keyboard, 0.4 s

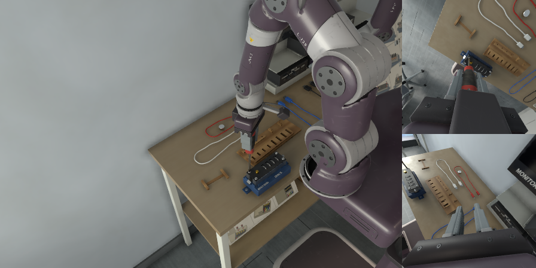R 318 722 934, -73 67 10, -14 -29 95, 26. L 63 725 636, -1 100 1, 49 0 87, 30. Base. Camera 940, -8 73 68, 99 11 0

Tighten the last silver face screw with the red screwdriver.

L> w1 k1 e51 x30
